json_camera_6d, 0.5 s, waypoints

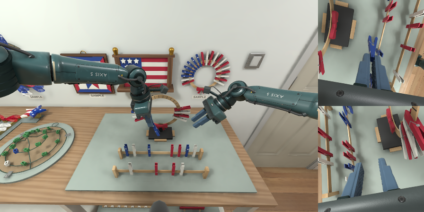R 161 71 578, -64 60 47, 1 -61 79, 28. L -36 68 536, 20 79 58, -2 60 -80, 6. Base. Camera 1434, 0 -80 -60
{"right": {"position": [0.161, 0.071, 0.578], "rotation": [-0.767, -0.516, -0.381, 0.014, -0.607, 0.794], "gripper": 0.028}, "left": {"position": [-0.036, 0.068, 0.536], "rotation": [0.979, -0.155, -0.135, -0.017, 0.595, -0.803], "gripper": 0.006}, "base": [0.000, 0.000, 0.000]}

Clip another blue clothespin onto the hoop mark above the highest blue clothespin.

{"right": {"position": [0.123, 0.145, 0.513], "rotation": [-0.986, -0.138, -0.091, 0.009, -0.597, 0.802], "gripper": 0.028}, "left": {"position": [-0.128, 0.001, 0.569], "rotation": [0.779, -0.499, -0.379, -0.014, 0.591, -0.806], "gripper": 0.000}, "base": [0.000, 0.000, 0.000]}
